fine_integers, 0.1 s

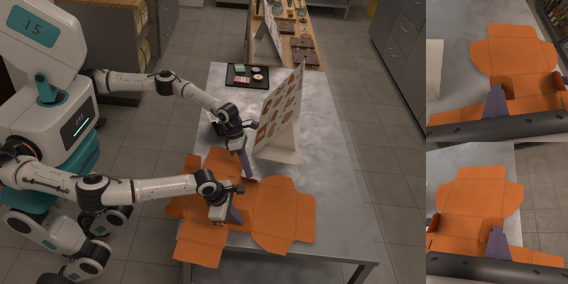R 738 -104 50, 44 22 -87, 0 -97 -24, 0. L 738 120 51, 43 -23 -87, 0 -97 25, 0. Base. Camera 760 -807 1023, -13 73 -67, 97 22 5
73840,-10379,4957,-28274,754,-6509,0,73832,11964,5067,28201,803,6452,0,0,0,0

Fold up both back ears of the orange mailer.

73905,-8281,3565,-28583,774,-6619,0,73852,9898,3575,28560,677,6591,0,-14,0,1
